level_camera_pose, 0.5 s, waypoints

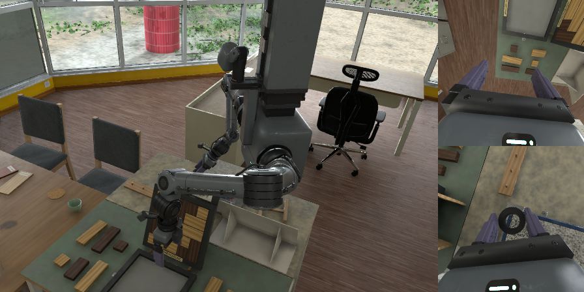R -55 1202 1564, -60 80 0, 0 0 100, 57. L -115 941 782, 0 100 0, 46 0 89, 94. Base. Camera 1413, 3 55 83, 100 -5 0
R486801641440580500500500600057 L471735446500600500546500589094 B500500500

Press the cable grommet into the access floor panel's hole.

R512799642439579497495500600047
